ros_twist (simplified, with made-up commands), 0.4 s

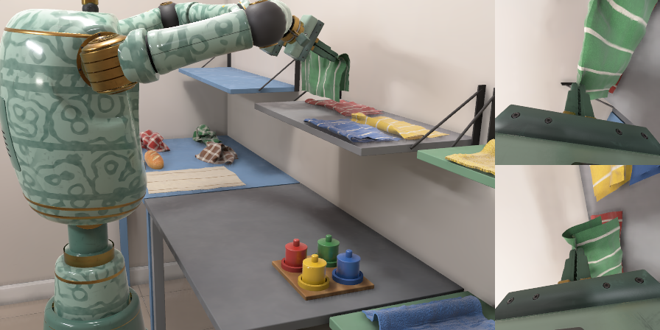R 646 -78 1297, 87 -3 -48, -48 4 -87, 2. L 650 91 1299, 88 -5 -47, -47 1 -88, 2. Base. Camera -147 -1399 1408, 37 89 -26, 92 -38 1

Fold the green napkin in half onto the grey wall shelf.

right_twist: {linear: {x: 0.000, y: 0.000, z: 0.000}, angular: {x: 0.00, y: 0.00, z: 0.00}}
right_gripper: {position: 0.000}
left_twist: {linear: {x: 0.002, y: -0.001, z: 0.001}, angular: {x: 0.00, y: 0.00, z: 0.00}}
left_gripper: {position: 0.000}
cmd_vel: {linear: {x: 0.000, y: 0.000}, angular: {z: 0.000}}
